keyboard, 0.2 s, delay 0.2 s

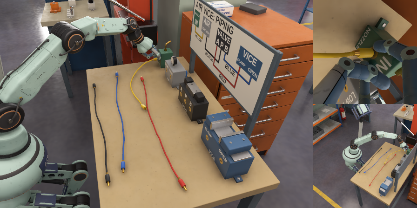R 1 656 1185, 56 81 15, 78 -58 22, 35, tips 0 28 100, 22 11 145, -21 11 145. Base. Camera 711, 0 64 76, 100 -1 0

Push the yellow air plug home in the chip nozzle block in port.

> a8 f2 s2
